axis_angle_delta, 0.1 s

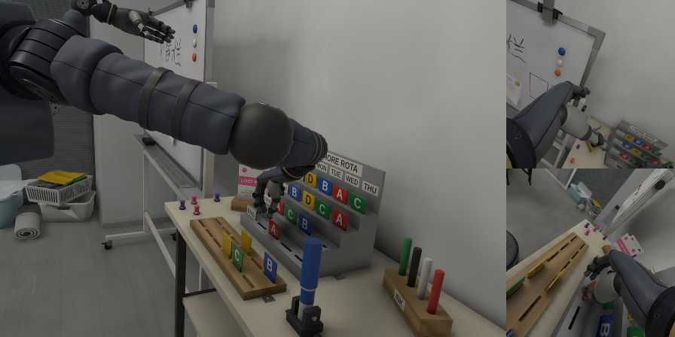R 514 -349 117, 2 8 -100, 38 92 8, 18, tips 15 30 124, 24 63 125, 7 64 125, -10 40 66, -21 39 59. L 580 111 539, 25 -83 -49, -97 -20 -15, 96, tips 15 12 123, 21 -106 124, 4 -106 125, -13 -107 122, -28 -104 102. Base. Camera -267 -816 468, 81 53 -26, 56 -82 7

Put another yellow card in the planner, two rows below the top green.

right position: -1.3 0.4 -0.4; rotation: -0.10 0.01 0.99 19.4; thumb: 0.0 0.0 0.0; index: 0.0 0.1 0.0; middle: 0.0 0.0 0.0; ring: 0.0 0.0 0.0; little: 0.0 0.0 0.0
left position: 0.0 0.0 0.0
base: 0.0 0.0 0.0
